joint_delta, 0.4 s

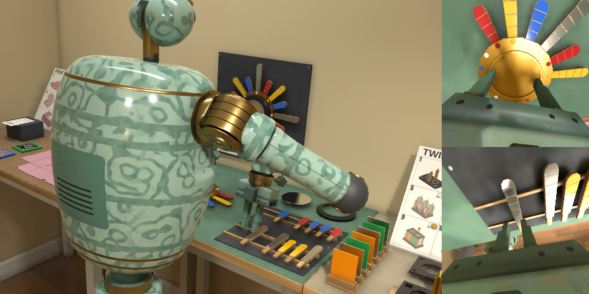R joints 55 48 -74 129 111 -118 -60, 289 -176 46, -25 2 -97, -4 -100 -1, 24. L joints 96 31 -117 104 101 -75 -15, 443 141 28, 0 0 -100, -93 38 0, 81. Torso joints 302. Base. Camera -727 -812 667, 76 56 -31, 60 -80 5

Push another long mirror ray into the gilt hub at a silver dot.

R493512498508500497473500 L497501504499503494444507 B500500500
